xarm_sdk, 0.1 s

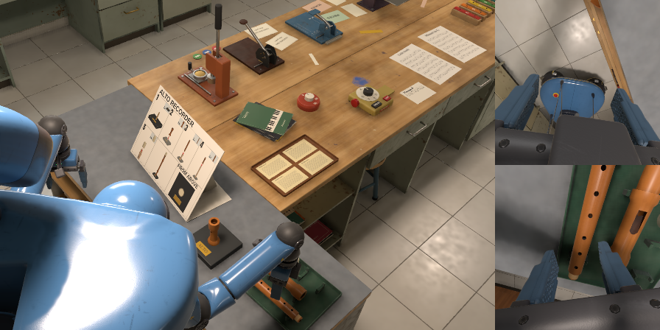R 292 -571 109, -8 4 -100, 88 -46 -9, 52. L 636 54 219, 0 0 -100, 0 -100 0, 94. Base. Camera -480 -320 1409, 70 -12 -71, -10 -99 6
right.set_servo_cartesian([291.9, -571.3, 109.3, -174.8, 0.1, 62.6])
right.set_gripper_position(468)
left.set_servo_cartesian([635.5, 54.2, 219.1, -180.0, 0.0, 0.0])
left.set_gripper_position(850)
base.move(0.0, 0.0, 0.0)

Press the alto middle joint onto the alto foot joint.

right.set_servo_cartesian([293.0, -573.2, 108.0, -177.4, -4.6, 55.7])
left.set_servo_cartesian([635.7, 54.4, 219.1, -180.0, 0.0, 0.0])
base.move(0.1, 0.1, 0.0)
